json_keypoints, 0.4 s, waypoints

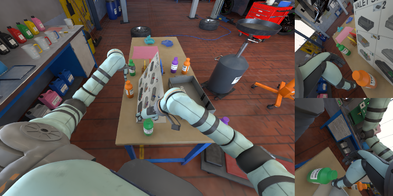R 317 149 1038, 23 11 -97, -42 91 0, 57, tips 13 4 104, 18 74 105, 4 74 105. L 544 407 1045, 0 0 -100, -89 -45 0, 57, tips 13 -5 105, 18 -73 105, 4 -74 105. Base. Head 25 48. Camera 76 35 1500, 59 28 -76, 42 -91 -1
{"right": {"points": [289.2, 136.1, 1153.7, 333.5, 113.9, 1037.8, 301.0, 184.0, 1037.7], "thumb": [12.9, 4.3, 104.3], "index": [17.5, 74.2, 105.3], "middle": [3.5, 74.1, 105.2]}, "left": {"points": [543.7, 407.3, 1164.5, 510.0, 390.1, 1044.4, 578.2, 424.8, 1044.7], "thumb": [12.8, -4.6, 104.5], "index": [17.6, -73.5, 104.9], "middle": [3.6, -73.9, 104.7]}, "base": [0.0, 0.0, 0.000], "head": [0.435, 0.838]}

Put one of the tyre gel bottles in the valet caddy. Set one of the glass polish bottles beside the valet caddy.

{"right": {"points": [296.9, 138.6, 1121.8, 337.8, 125.2, 1006.1, 313.3, 178.2, 1006.0], "thumb": [12.9, 13.7, 104.3], "index": [18.0, 66.6, 105.3], "middle": [3.5, 68.8, 105.2]}, "left": {"points": [541.1, 403.1, 1128.7, 515.2, 389.9, 1008.6, 567.4, 416.4, 1008.8], "thumb": [12.8, -13.6, 104.2], "index": [17.6, -65.6, 105.0], "middle": [3.7, -68.6, 104.9]}}
